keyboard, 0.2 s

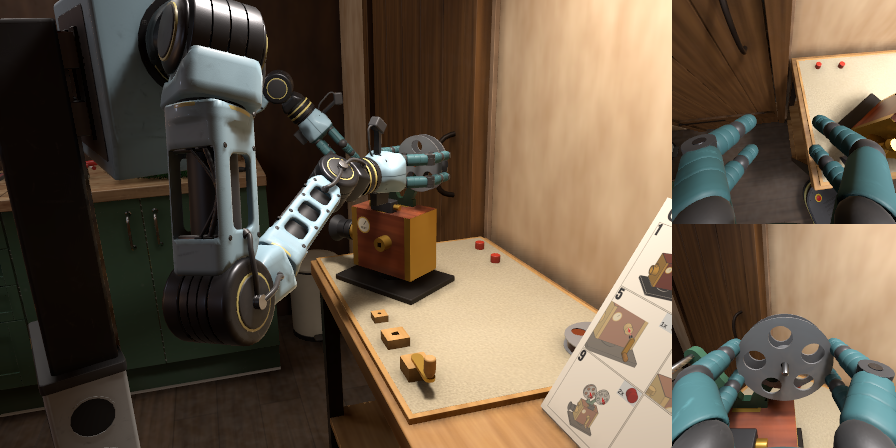R 137 207 970, 70 4 71, 71 0 -70, 86, tips 19 -50 131, 19 52 132, -19 52 132, -19 -51 132. L 12 248 1247, 64 76 7, 11 -1 -99, 57, tips 19 37 131, 19 -37 131, -19 -37 131, -19 37 131. Base. Camera 456, -1 31 95, 100 5 0

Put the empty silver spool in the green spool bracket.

R> a1 f1 s1 l1 x15
